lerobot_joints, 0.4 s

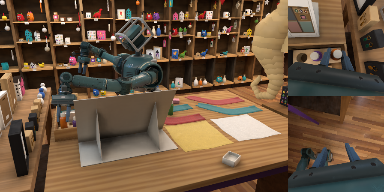R joints 119 73 -89 122 -76 97 35, 382 -294 140, 25 7 -97, 26 -97 0, 55. L joints 91 34 -75 50 -135 94 74, 660 439 89, 26 52 -81, 90 -44 0, 31. Torso joints 167. Base. Camera 791 1513 560, -45 -83 -33, -88 47 -1
{"right_j1.pos": 119.1, "right_j2.pos": 73.3, "right_j3.pos": -89.4, "right_j4.pos": 121.7, "right_j5.pos": -76.0, "right_j6.pos": 97.1, "right_j7.pos": 35.4, "right_grip.pos": 50, "left_j1.pos": 91.4, "left_j2.pos": 34.2, "left_j3.pos": -74.8, "left_j4.pos": 50.2, "left_j5.pos": -134.6, "left_j6.pos": 93.9, "left_j7.pos": 73.6, "left_grip.pos": 28, "t1.pos": 167.0, "forward.pos": 0.0, "left.pos": 0.0, "turn_left.pos": 0.0}

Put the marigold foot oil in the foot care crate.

{"right_j1.pos": 119.0, "right_j2.pos": 73.3, "right_j3.pos": -89.4, "right_j4.pos": 121.8, "right_j5.pos": -76.1, "right_j6.pos": 97.1, "right_j7.pos": 35.4, "right_grip.pos": 50, "left_j1.pos": 90.8, "left_j2.pos": 34.3, "left_j3.pos": -74.8, "left_j4.pos": 50.4, "left_j5.pos": -134.6, "left_j6.pos": 93.5, "left_j7.pos": 74.0, "left_grip.pos": 22, "t1.pos": 167.0, "forward.pos": 0.2, "left.pos": 0.1, "turn_left.pos": 0.0}
